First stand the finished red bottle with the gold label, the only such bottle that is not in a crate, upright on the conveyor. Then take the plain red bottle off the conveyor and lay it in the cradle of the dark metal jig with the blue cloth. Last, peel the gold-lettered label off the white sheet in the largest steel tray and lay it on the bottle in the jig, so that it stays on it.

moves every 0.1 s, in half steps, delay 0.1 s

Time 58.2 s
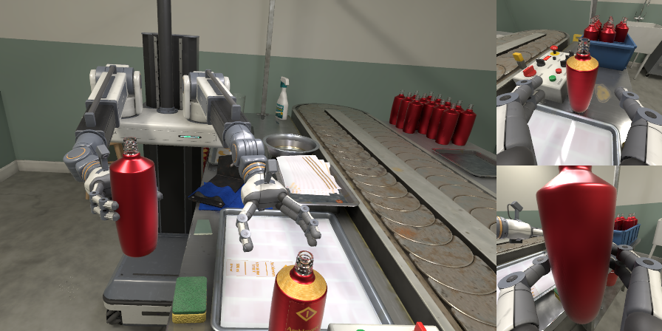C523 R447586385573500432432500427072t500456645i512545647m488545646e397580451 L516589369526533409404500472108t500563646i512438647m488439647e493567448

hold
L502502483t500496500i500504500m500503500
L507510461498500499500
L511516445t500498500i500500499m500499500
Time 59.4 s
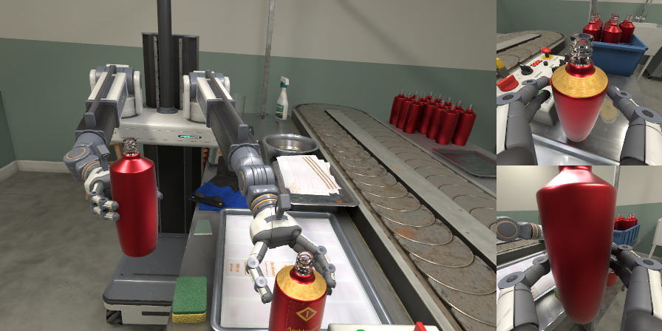C523 R447586385573500432432500427072t500456645i512545647m488545646e397580451 L521597346526531408404501473079t500547646i512451648m488451648e499575426

Lt500510499i500494499m500494499
Lt500508499
Lt500501499i500503499m500503499
Lt500487500i500511500m500511500
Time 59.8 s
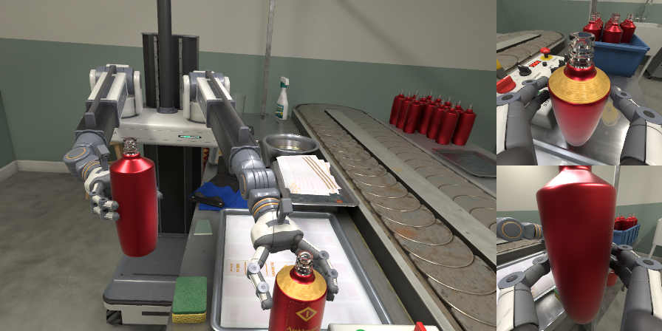C523 R447586385573500432432500427072t500456645i512545647m488545646e397580451 L521597345526531408404501473088t500554645i512449647m488448647e499575425

Lt500485500i500512500m500512500
Li500511500m500512500
Lt500499500i500504500m500504500
Lt500485499i500514499m500513499
Lt500471495i500522497m500522497
Lt500468493i500525496m500525496
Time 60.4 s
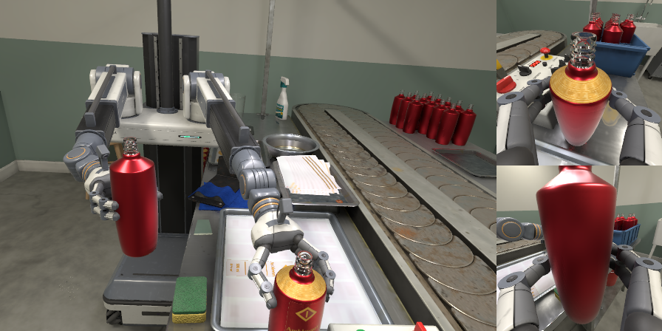C523 R447586385573500432432500427072t500456645i512545647m488545646e397580451 L521597345526531408404501473070t500544646i512457647m488457647e499575425

Lt500465491i500529494m500529494
hold
L500494504
L500482504
L500468504
L498448508
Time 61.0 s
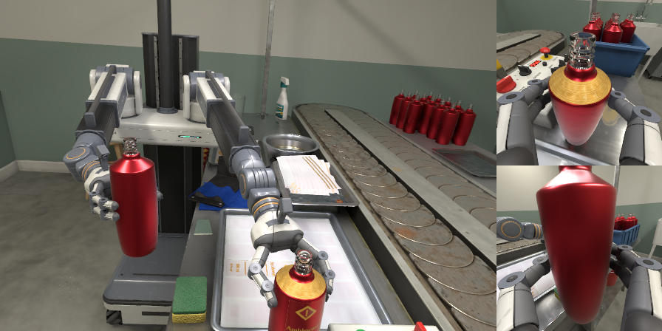C523 R447586385573500432432500427072t500456645i512545647m488545646e397580451 L521596345526531409404501473069t500544645i512457647m488457647e499573425

L495434513
L494438515
L494452511
L496472507
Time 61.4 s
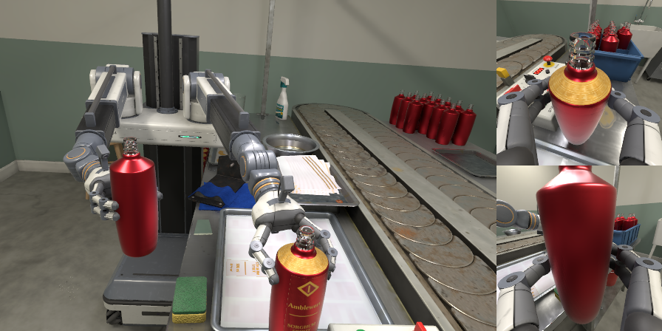C523 R447586385573500432432500427072t500456645i512545647m488545646e397580451 L520585347526531408404501473069t500544645i512457647m488457647e499564427

hold
hold
hold
L500486525499498502500
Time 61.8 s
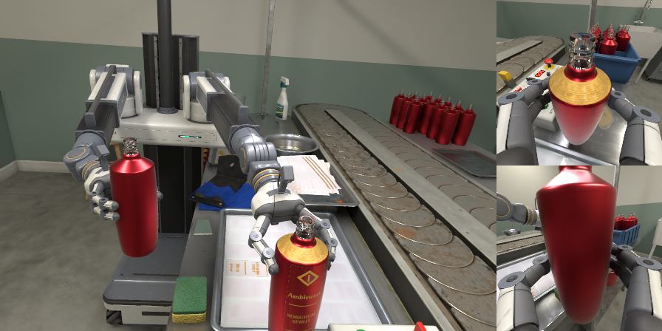C523 R447586385573500432432500427072t500456645i512545647m488545646e397580451 L520583347526531408404501473069t500544645i512457647m488457647e499563428

L502478548499494502500
L506468575500492500500
L512466590500490500500
L526466597500490500500
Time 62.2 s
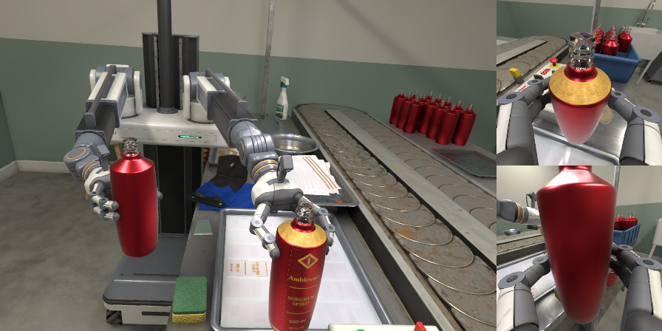C523 R447586385573500432432500427072t500456645i512545647m488545646e397580451 L521580359529531410405500469069t500544645i512457647m488457647e497559440

L537470598498488499500
L549474596498486499500
L557478590500486500500
L565480588501486498500
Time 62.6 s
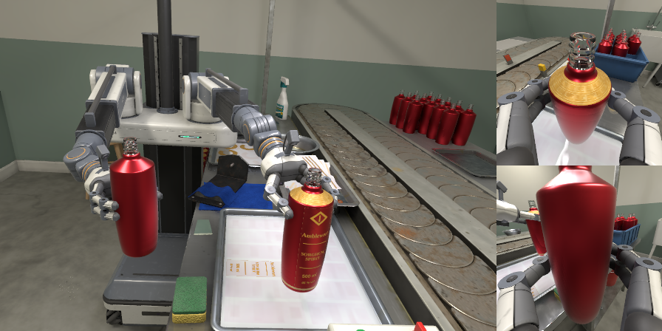C523 R447586385573500432432500427072t500456645i512545647m488545646e397580451 L531575379538531412408500460069t500544645i512457647m488457647e500556458

L567482584501486498500
L569482583500484500500
L572482583500484500500
L573484581500484500500
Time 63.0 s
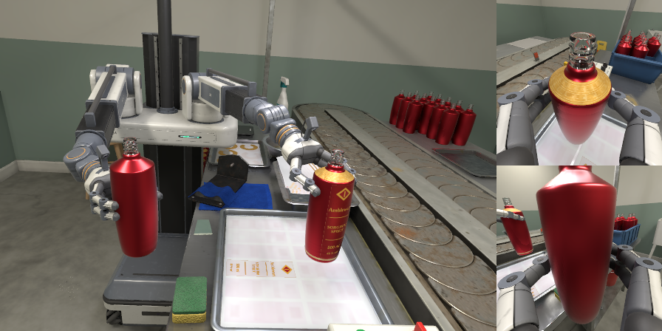C523 R447586385573500432432500427072t500456645i512545647m488545646e397580451 L545572396547531417413500451069t500544645i512457647m488457647e508553471

L574486579500484500500
L574486579498484499500
L574486579498484499500
L574484579500484500500
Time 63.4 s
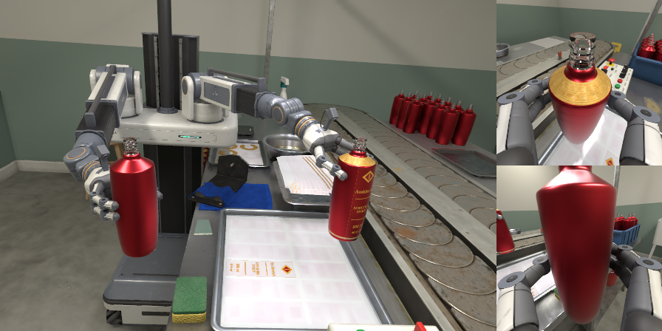C523 R447586385573500432432500427072t500456645i512545647m488545646e397580451 L562570413556531423419500442069t500544645i512457647m488457647e516552483

L574484579500484500500
L576486580500484500500
L576488580500484500500
L574488579500484500500
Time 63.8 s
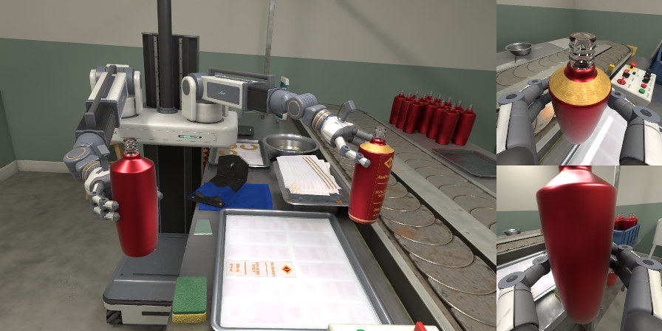C523 R447586385573500432432500427072t500456645i512545647m488545646e397580451 L578568429564531430426500433069t500544645i512457647m488457647e525551493

L574488579501484498500
L574490579501484498500
L574492579500482500500
L575496577498482499500
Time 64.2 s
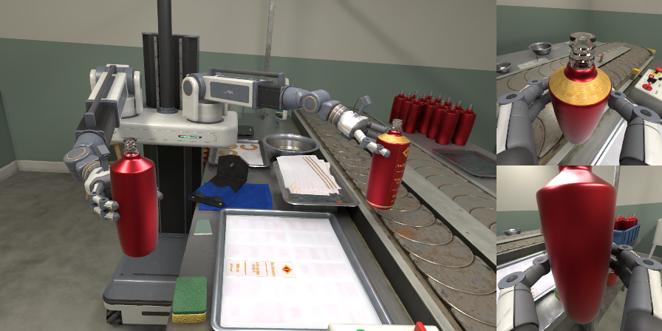C523 R447586385573500432432500427072t500456645i512545647m488545646e397580451 L595567445572531437434500425069t500544645i512457647m488457647e534550502

L577498578498484499500
L575500577500486500500
L569504575500486500500
L550522555500488500500
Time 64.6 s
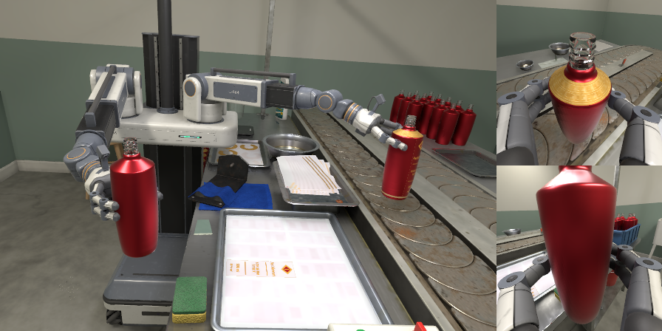C523 R447586385573500432432500427072t500456645i512545647m488545646e397580451 L611568461578531446443500418069t500544645i512457647m488457647e545551510

L528540533500492500500
L510540516
L501532507
L498522504
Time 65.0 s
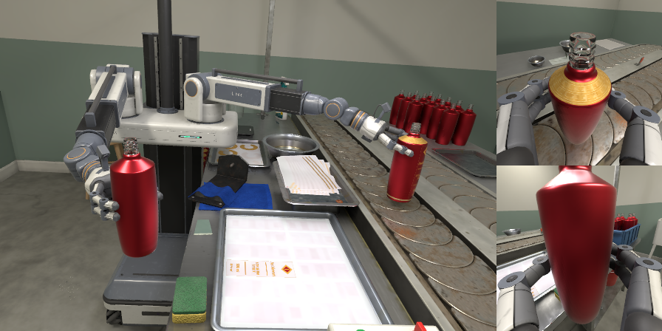C523 R447586385573500432432500427072t500456645i512545647m488545646e397580451 L617577467580531449447500415069t500544645i512457647m488457647e547558512

L496514503
hold
L496496503
hold
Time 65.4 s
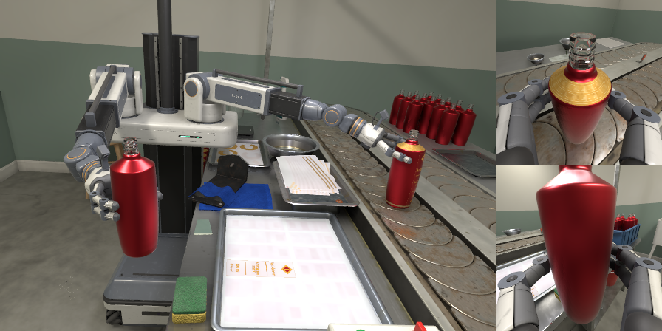C523 R447586385573500432432500427072t500456645i512545647m488545646e397580451 L617580467581531449447500415069t500544645i512457647m488457647e547560512

hold
L496496503
L499500502t500474495i500522497m500522497
Lt500491500i500508500m500508500
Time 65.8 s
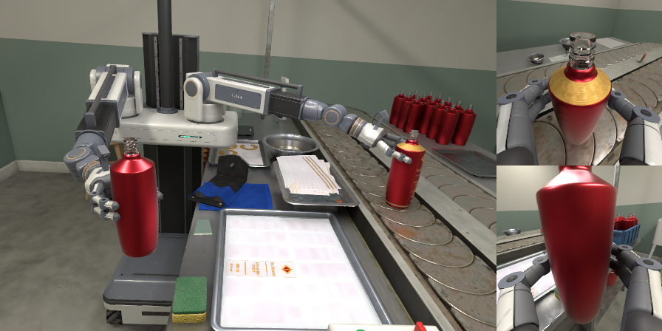C523 R447586385573500432432500427072t500456645i512545647m488545646e397580451 L617581467581531449447500415070t500544645i512457647m488457647e548561512

Lt500501500i500499500m500499500
Lt500502500i500498500m500498500
Lt500502500i500497500m500497500
L496498503t500503500i500496500m500496500
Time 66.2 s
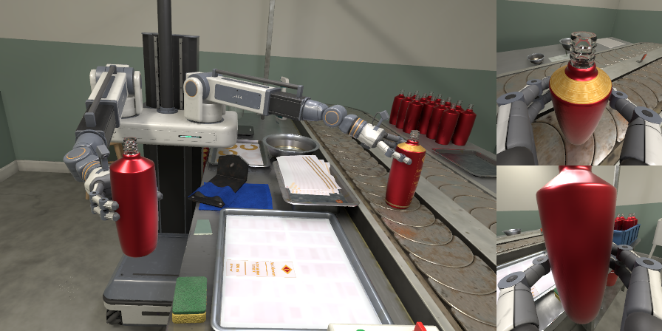C523 R447586385573500432432500427072t500456645i512545647m488545646e397580451 L618581467581531449447500415076t500548645i512455647m488455647e548561512

Lt500511500i500488500m500489500
Lt500514500i500488500m500489500
Lt500509500
Lt500502500
